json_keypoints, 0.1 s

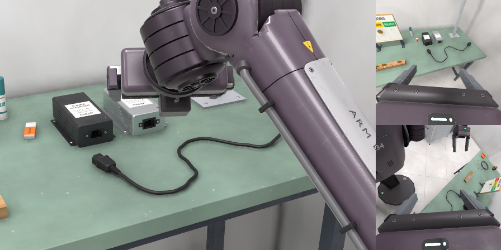R 366 46 433, -20 63 -75, 60 68 42, 110. L 280 455 303, 77 -32 -56, -38 -93 1, 110. Camera -353 787 600, 78 -45 -43, -49 -87 3
{"right": {"points": [389.5, -29.7, 522.2, 326.9, 2.2, 405.2, 404.8, 90.7, 459.8]}, "left": {"points": [187.6, 493.0, 369.5, 255.4, 394.9, 303.1, 304.2, 515.4, 302.1]}}

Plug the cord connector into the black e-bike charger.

{"right": {"points": [389.7, -29.3, 522.6, 327.0, 2.6, 405.6, 405.0, 91.1, 460.2]}, "left": {"points": [187.6, 493.0, 369.5, 256.1, 396.7, 303.1, 303.4, 513.5, 302.1]}}
